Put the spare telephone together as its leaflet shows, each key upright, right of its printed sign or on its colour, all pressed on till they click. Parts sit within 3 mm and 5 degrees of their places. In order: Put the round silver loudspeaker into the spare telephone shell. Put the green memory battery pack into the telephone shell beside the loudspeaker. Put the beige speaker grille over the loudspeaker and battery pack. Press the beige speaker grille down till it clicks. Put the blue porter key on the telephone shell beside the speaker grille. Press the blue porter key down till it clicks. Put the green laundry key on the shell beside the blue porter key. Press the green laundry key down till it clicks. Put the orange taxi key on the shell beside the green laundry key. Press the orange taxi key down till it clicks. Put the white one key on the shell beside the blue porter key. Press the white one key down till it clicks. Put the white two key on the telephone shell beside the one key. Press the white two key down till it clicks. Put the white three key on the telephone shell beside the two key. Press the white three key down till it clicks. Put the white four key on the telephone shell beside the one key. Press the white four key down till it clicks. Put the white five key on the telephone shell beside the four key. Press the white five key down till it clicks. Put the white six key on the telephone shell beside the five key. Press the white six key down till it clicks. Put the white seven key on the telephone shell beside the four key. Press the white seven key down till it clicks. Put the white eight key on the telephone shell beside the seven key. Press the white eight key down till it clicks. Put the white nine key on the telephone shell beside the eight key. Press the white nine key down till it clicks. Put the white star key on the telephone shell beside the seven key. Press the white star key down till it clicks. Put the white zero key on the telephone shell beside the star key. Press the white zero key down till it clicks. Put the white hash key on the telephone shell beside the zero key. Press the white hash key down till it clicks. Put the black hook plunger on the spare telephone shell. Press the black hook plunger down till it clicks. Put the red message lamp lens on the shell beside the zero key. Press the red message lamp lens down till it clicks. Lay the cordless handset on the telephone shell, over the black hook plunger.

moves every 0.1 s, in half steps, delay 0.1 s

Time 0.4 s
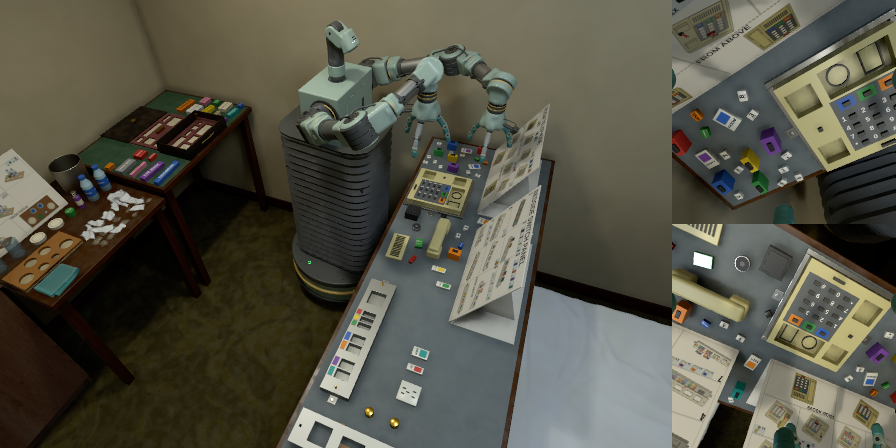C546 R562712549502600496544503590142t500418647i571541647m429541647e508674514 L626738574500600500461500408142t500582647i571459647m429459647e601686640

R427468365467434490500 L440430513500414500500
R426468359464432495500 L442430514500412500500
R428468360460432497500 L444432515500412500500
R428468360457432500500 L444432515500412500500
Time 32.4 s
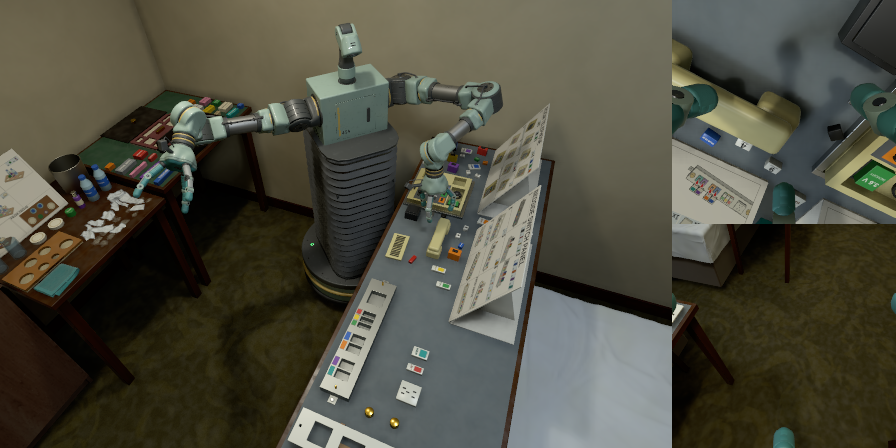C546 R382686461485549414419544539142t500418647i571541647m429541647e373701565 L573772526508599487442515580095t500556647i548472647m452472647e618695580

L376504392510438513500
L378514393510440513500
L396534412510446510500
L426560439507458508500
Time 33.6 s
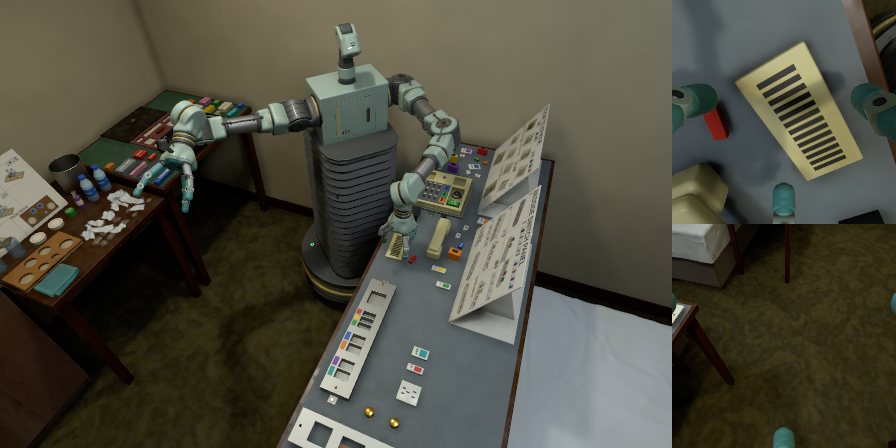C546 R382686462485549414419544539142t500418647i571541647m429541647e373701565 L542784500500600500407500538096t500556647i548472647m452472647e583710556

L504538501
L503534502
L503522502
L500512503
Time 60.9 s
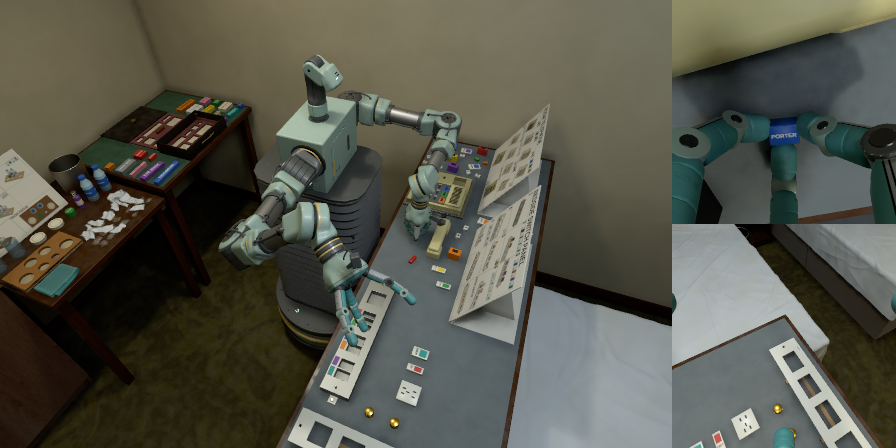C546 R510686364550549429415544470142t500418647i571541647m429541647e431701430 L559791517500600500483500402014t500517646i514490646m491495644e589720580

L499488502i494510496
L499472502
L499438502t500493497i495509496m501501499
L503410510500498500500
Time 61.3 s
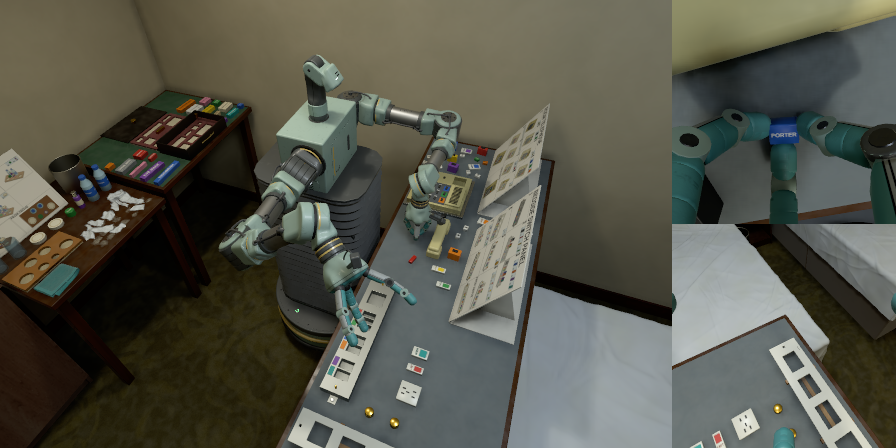C546 R510686364550549429415544470142t500418647i571541647m429541647e431701430 L559788517500600500483500402014t500518646i515490647m491495643e589717580

L523404540500494500500
L546416575500490500500i494509496
L568444606500486500500
L579466625500484500500
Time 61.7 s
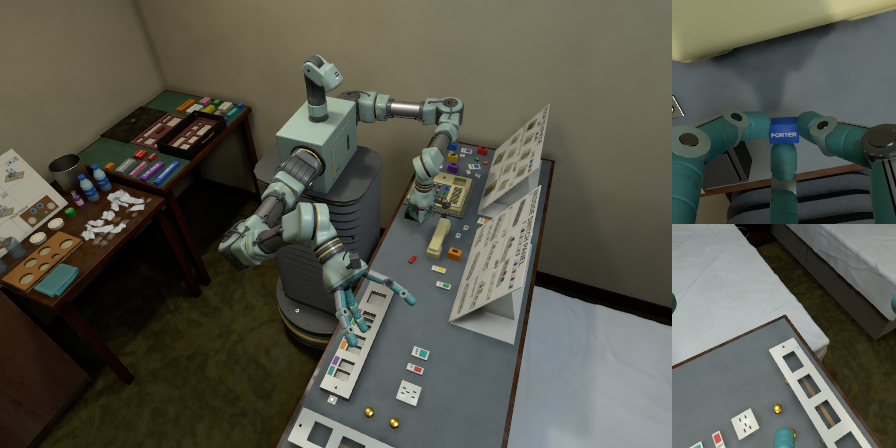C546 R510686364550549429415544470142t500418647i571541647m429541647e431701430 L563775524500600500486500401014t500518646i515490647m491495643e591709586

L583484633500482500500
L584494634500482500500
L583498633503484500500
L583500633503484500500
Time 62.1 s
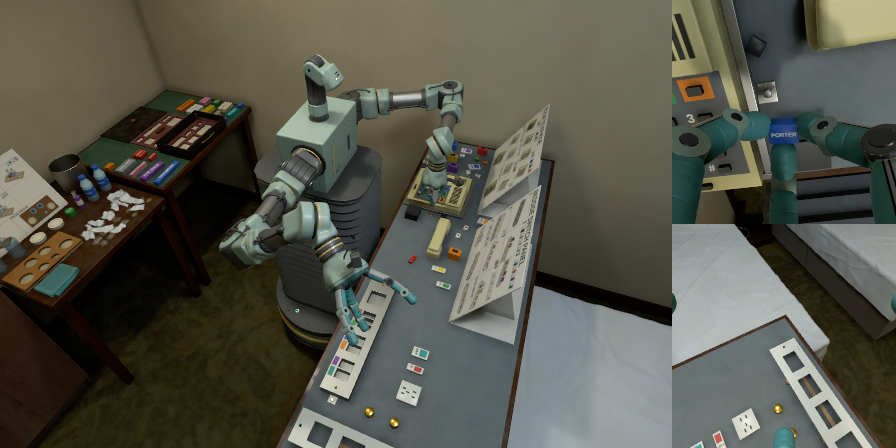C546 R510686364550549429415544470142t500418647i571541647m429541647e431701430 L579772547500600499497499400014t500518646i515490647m491495643e595706616

L581504631503484500500
L579512625500484500500
L566528605500486500500
L551540581500488500500
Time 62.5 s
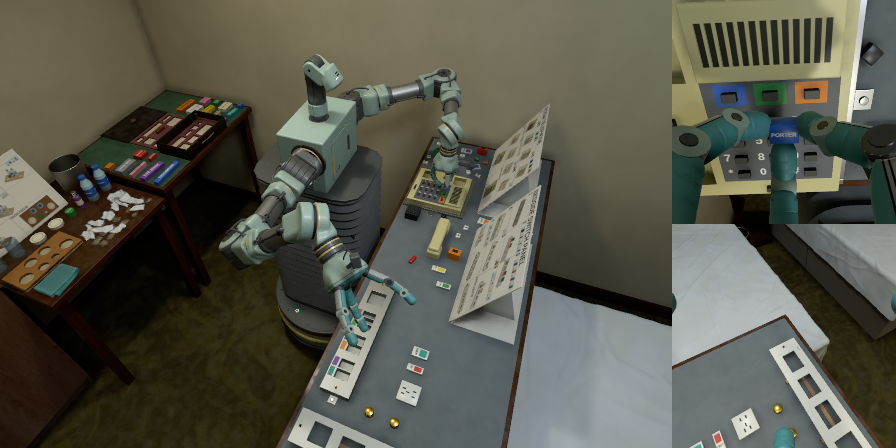C546 R510686364550549429415544470142t500418647i571541647m429541647e430701430 L591774566500600500505500400014t500518646i515490647m491495643e593706633

L530536550
hold
hold
hold
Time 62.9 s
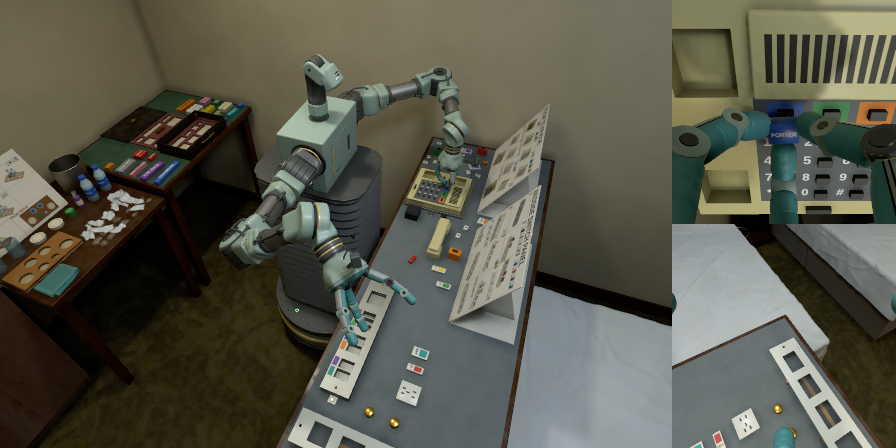C546 R510686364550549429415544470142t500418647i571541647m429541647e431701430 L596779574500600500509500400014t500518646i515490647m491495643e591709643

hold
L499498504
L498502503500502500500
L496510502500508500500
L496516502500510500500
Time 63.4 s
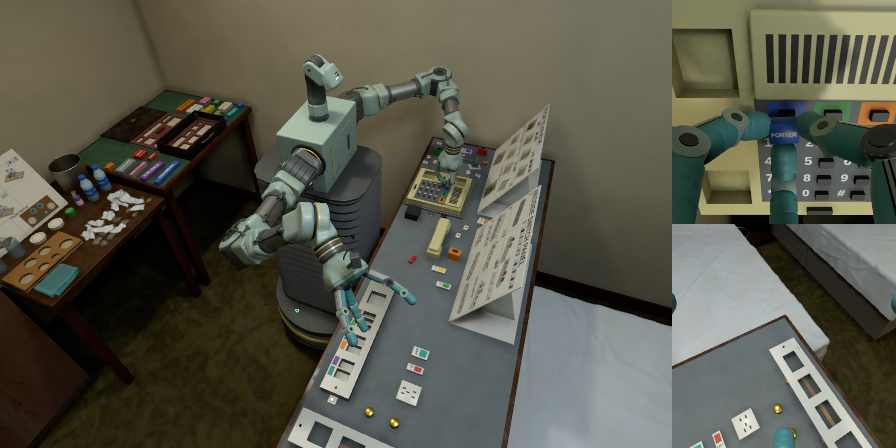C546 R510686364550549429415544470142t500418647i571541647m429541647e431701430 L596779574500600500509500400014t500518646i515490647m491495643e591709643

L497518500
L499516502
L499514502
hold
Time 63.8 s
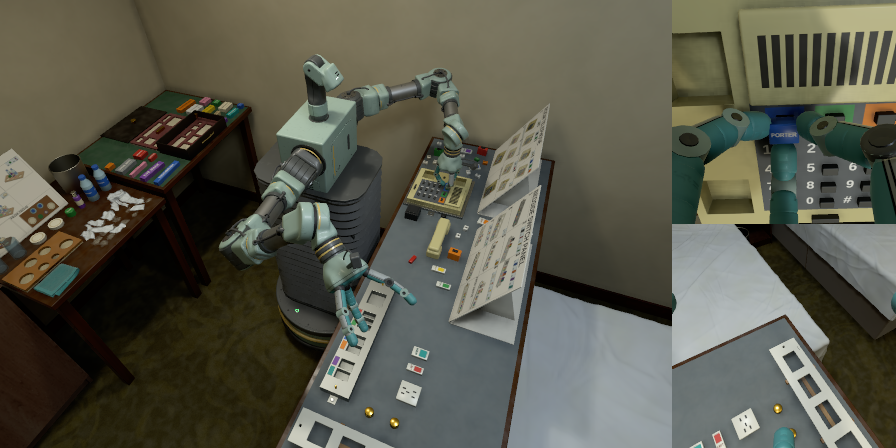C546 R510686364550549429415544470142t500418647i571541647m429541647e431701430 L595782574500600500505500400014t500518646i515490647m491495643e591711643

hold
hold
hold
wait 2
Lt500497499i497505498
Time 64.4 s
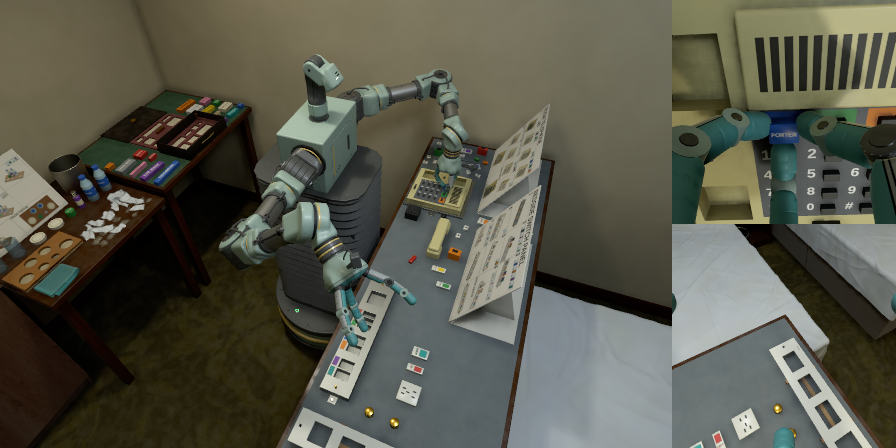C546 R510686364550549429415544470142t500418647i571541647m429541647e431701430 L595783574500600500505500400014t500518646i515491647m491495643e591711643

Lt500499500i499500500m501500500
Lt500501500i501499500m499499500
Lt500503500i503499500m497498500
Lt500503499i503499499m496498500
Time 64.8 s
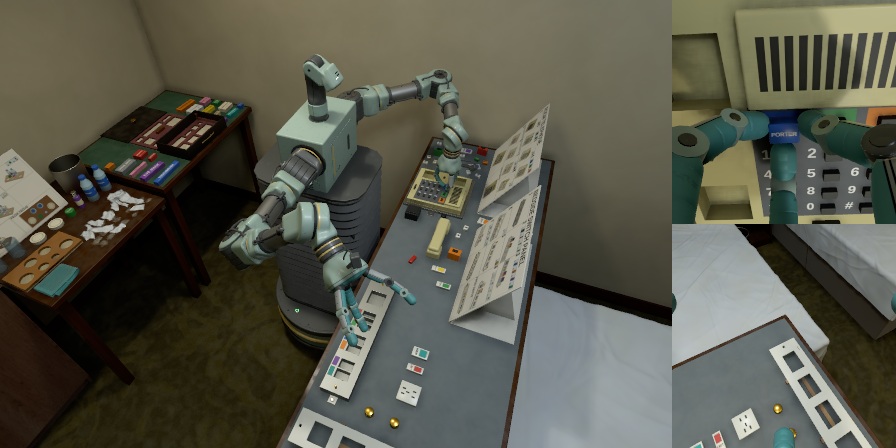C546 R510686364550549429415544470142t500418647i571541647m429541647e431701430 L595783574500600500505500400018t500520647i517489647m490494643e591711643

Li503499500
Lt500501500m496498501
Li501500500m495498502
L499490502m496498502
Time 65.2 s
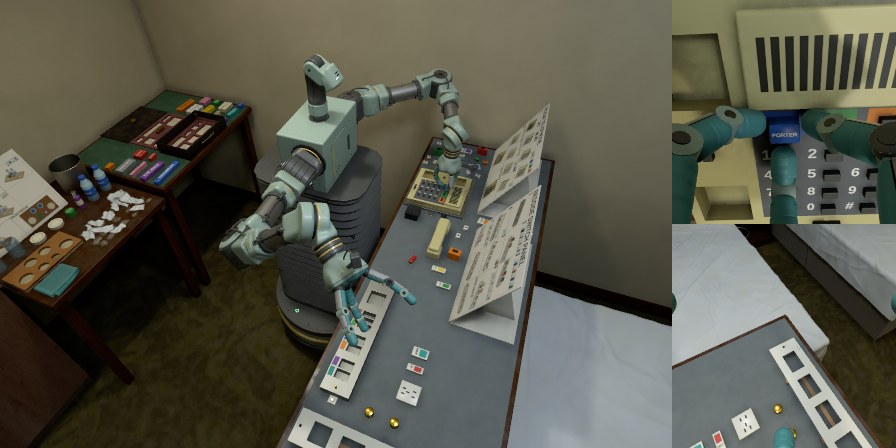C546 R510686364550549429415544470142t500418647i571541647m429541647e431701430 L595783574500600500505500400024t500522647i519488646m486492644e591711643

L499476502
L499470502m498499501
L499476502m498499501
Lm498499501
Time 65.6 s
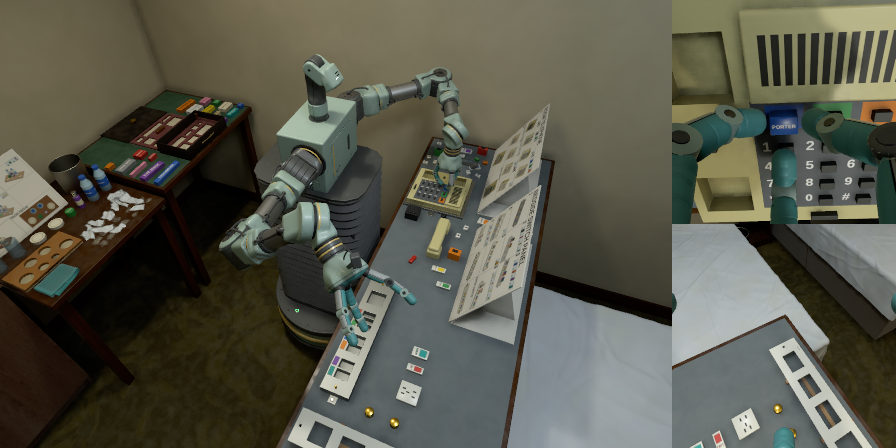C546 R510686364550549429415544470142t500418647i571541647m429541647e431701430 L595780573500600500505500400026t500522647i519489646m483490646e591709643

L499494504m498499501
hold
hold
L500498503t500496500i497502500m503502500
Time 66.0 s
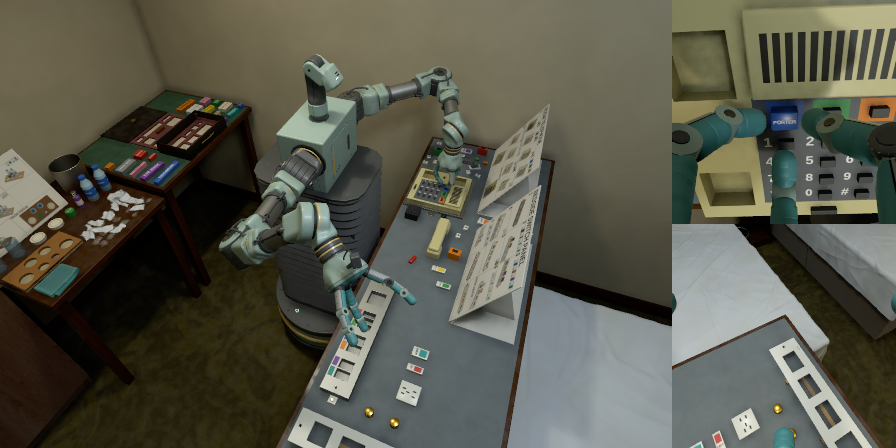C546 R510686364550549429415544470142t500418647i571541647m429541647e431701430 L595779574500600500505500400027t500522647i519489646m481489646e591709643

L502498501t500495500i496502500m504502500
L503498500t500495500i496502500m504502500
L504498498t500495500i496502500m504502500
Lt500495500i496503500m504502500
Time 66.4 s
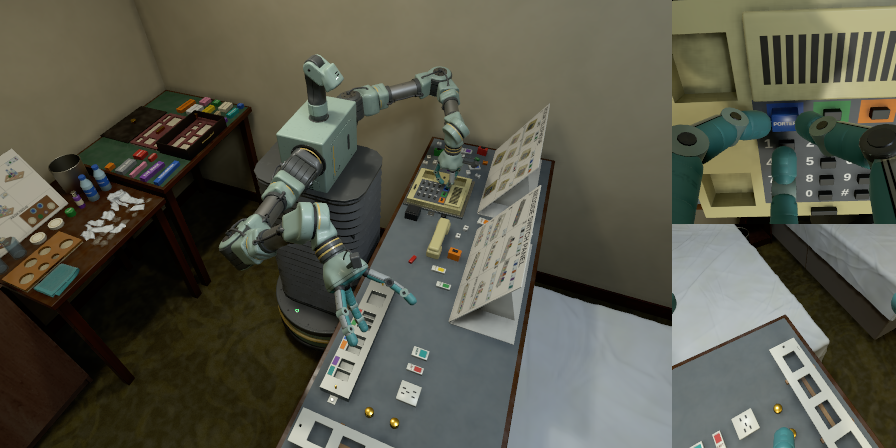C546 R510686364550549429415544470142t500418647i571541647m429541647e431701430 L596779573500600500505500400018t500516647i515491646m485492647e591709643

L503500500t500495500i496503500m504503500
L502504501t500495500i496503500m504503500
L502508501t500495500i496502500m504503500
L500516503t500495500i496502500m505502500
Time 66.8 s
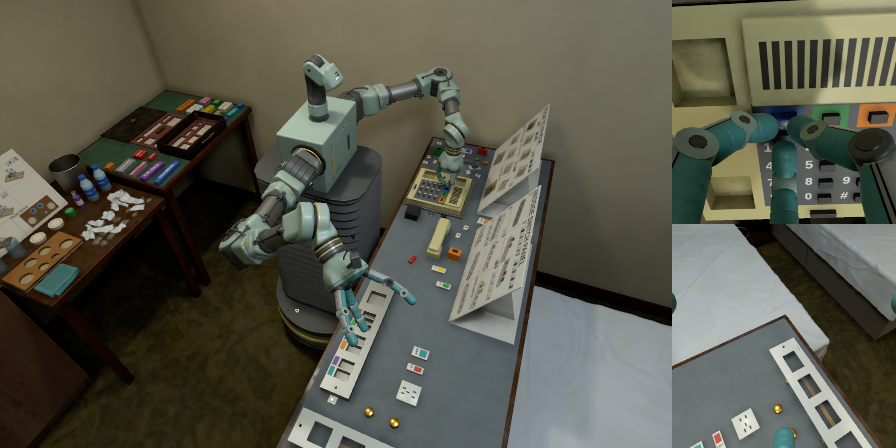C546 R510686364550549429415544470142t500418647i571541647m429541647e431701430 L597780573500600500505500400006t500510647i511494647m490495647e591710642

L499522502t500495500i496502500m505502500
L498522503t500496500i496503500m501500500
L499516504i496503500
L499488504i496504500
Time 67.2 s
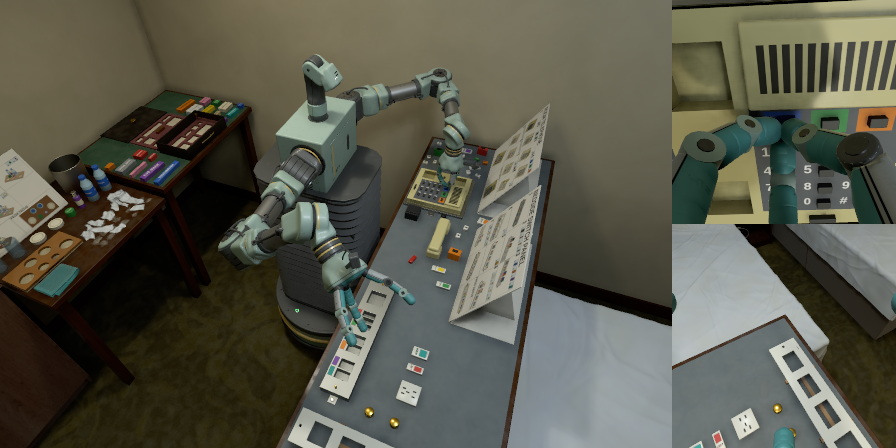C546 R509686364550549429415544470142t500418647i571541647m429541647e431701430 L597781572500600500505500400001t500506647i508494647m491494648e591710642

L498460506t500497498i497503498m506505497
L499454504t500493496i493505495m510507494
Lt500490495i490507493m513508493
hold
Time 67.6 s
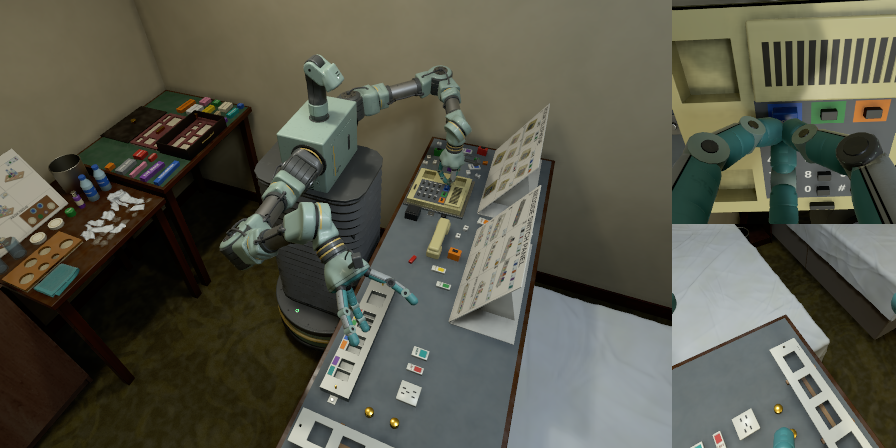C546 R510686364550549429415544470142t500418647i571541647m429541647e431701430 L597775573500600500505500400000t500506647i506496647m493496647e591707643

hold
hold
L500498503
L513494520498490499500t500494496i493505495m508506494
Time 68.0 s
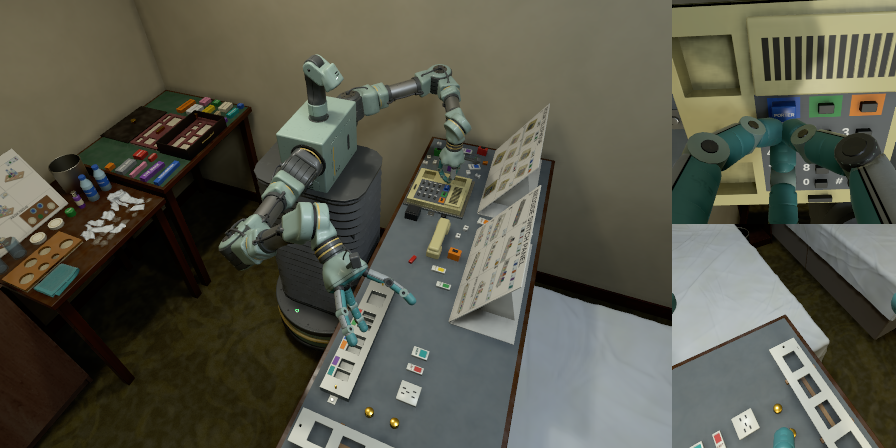C546 R510686364550549429415544470142t500418647i571541647m429541647e431701430 L597775573500600500505500400000t500505647i506496647m494496647e591707642

L537484548498470499500t500504499i501500498m499500498
L563480583498448499500t500515500i511495500m489495500
L584484608500432500500t500517500i514492500m486492500
L594490624500424500500i512493501
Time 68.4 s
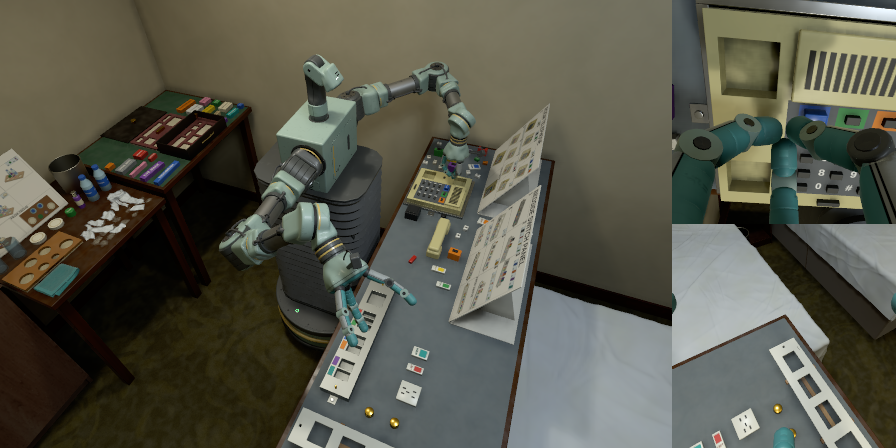C546 R510686364550549429415544470142t500418647i571541647m429541647e431701430 L603773581500600500522500403010t500514647i511494646m489494646e589706648

L601496629500422500500
L602498630500420500500t500502500
L601500631501420498500
L600506630501420498500
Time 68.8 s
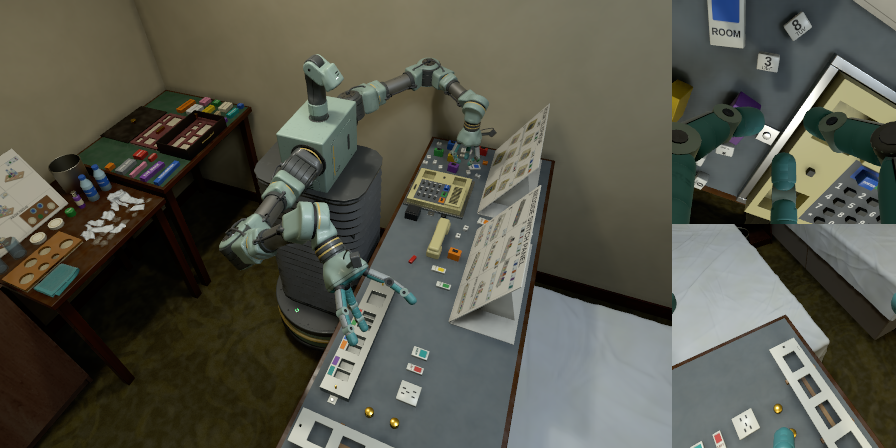C546 R510686364550549429415544470142t500418647i571541647m429541647e431701430 L622772604500600499567500426031t500524647i520488647m479488646e582708662

L599518627501420498500
L582538607501430498500
L558562576501446498500
L530564543501466498500
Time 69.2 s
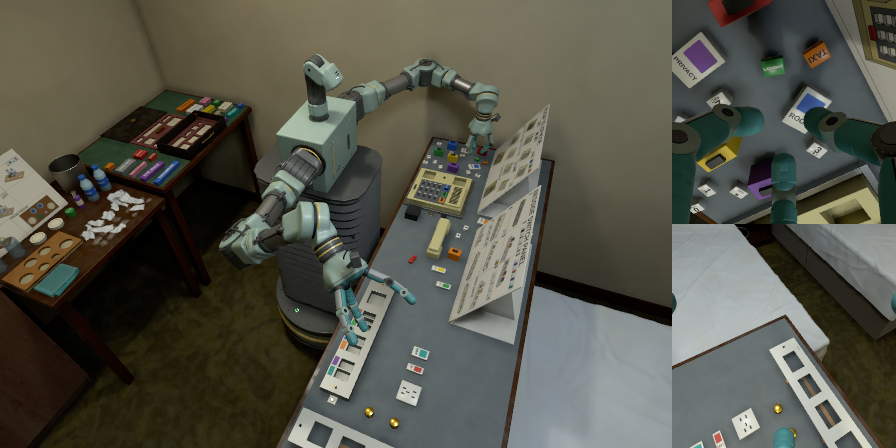C546 R510686364550549429415544470142t500418647i571541647m429541647e431701430 L636778622500600500591500458031t500524647i521488647m479488646e580712665

L513544520
hold
L499504502
hold
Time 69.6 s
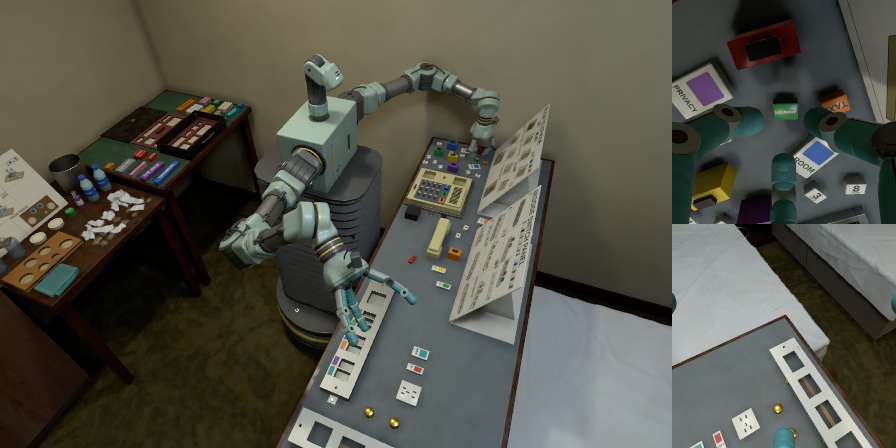C546 R510686364550549429415544470142t500418647i571541647m429541647e431701430 L638784624500600500594500465031t500524647i521488647m479488646e581714665

L497498500500500500500
L498500499
L498516499500498500500
L498532496
L497538498
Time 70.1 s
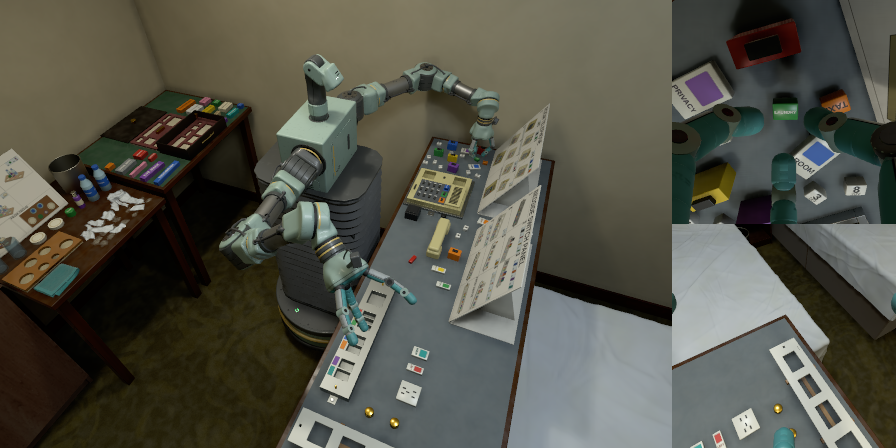C546 R510686364550549429415544470142t500418647i571541647m429541647e431701430 L638785624500600500594500466031t500524647i521488647m479488646e581716664

L498532499
L499522502
L499514502
hold
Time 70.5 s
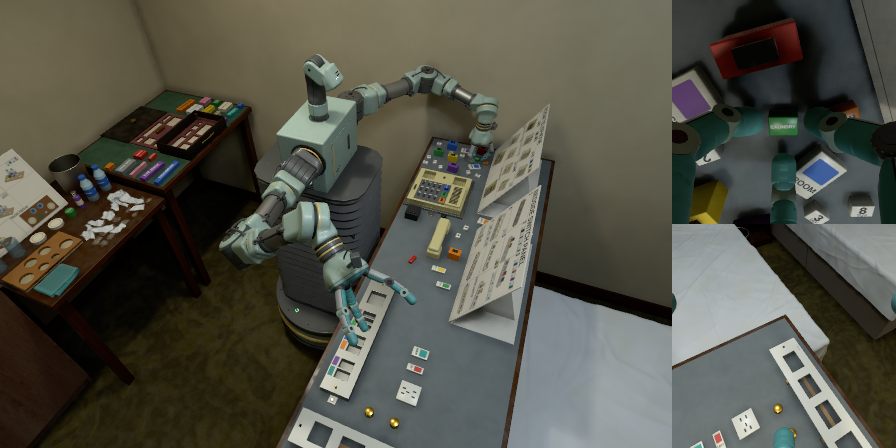C546 R510686364550549429415544470142t500418647i571541647m429541647e431701430 L638790624500600500594500466031t500524647i521488647m479488646e581718664

hold
hold
hold
Lt500496500i497502500m503502500
Lt500488500i490506500m510506500
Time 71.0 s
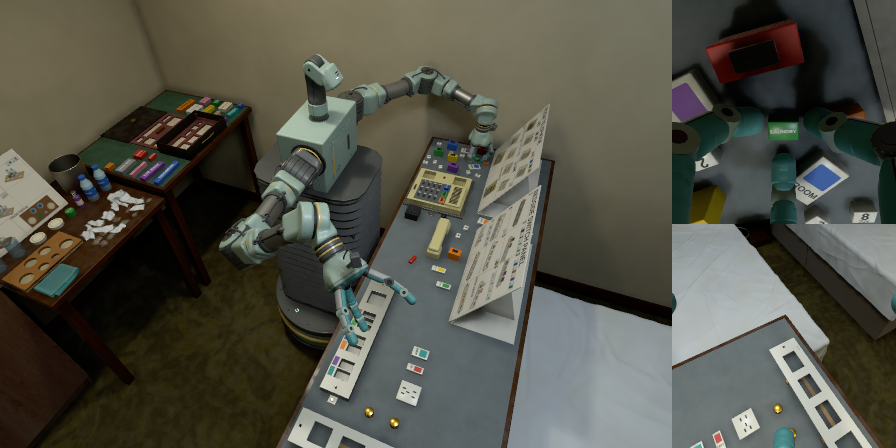C546 R510686364550549429415544470142t500418647i571541647m429541647e431701430 L638791624500600500594500466031t500523647i520488647m480488646e581718664

Lt500488500i490506500
Lt500496499i497502499m503502499
Lt500498497i496503496m501501497
Lt500495495i491506494m504502496
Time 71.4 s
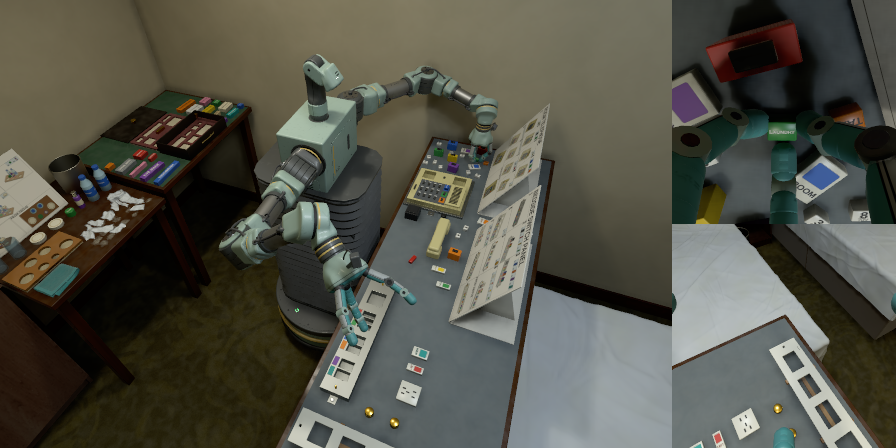C546 R510686364550549429415544470142t500418647i571541647m429541647e431701430 L638791624500600500594500466018t500518647i516490647m487492645e581718664

Lt500494496m505503497
Lt500492497i492507496m505503498
Li494508496
hold
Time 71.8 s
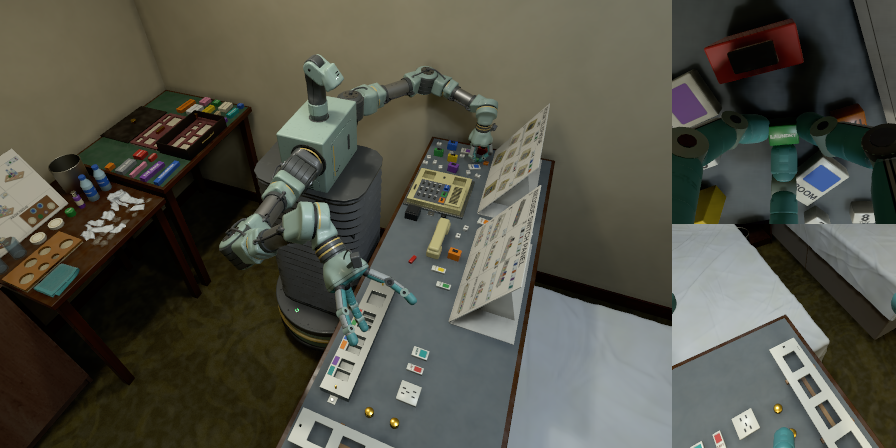C546 R510686364550549429415544470142t500418647i571541647m429541647e431701430 L638791624500600500594500466014t500517646i514489646m491495643e581718664

Lt500493497i494509496
hold
hold
hold
